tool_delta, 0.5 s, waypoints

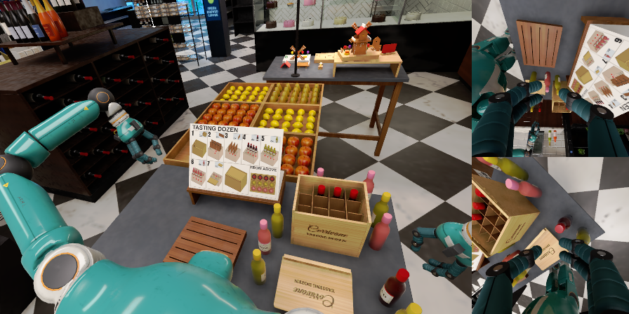R 398 602 315, -16 94 29, 43 34 -84, 26, tips 0 -22 145, 12 21 146, -12 21 147. L -336 475 657, 47 87 -14, 31 -1 95, 26, tips 0 22 146, 12 -21 147, -12 -21 147. Base. Camera 902, -7 61 79, 99 11 0

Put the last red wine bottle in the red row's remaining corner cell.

R505525576500500500499i500500500m500500500 L501500500500500500501t500500500i500500500m500500500
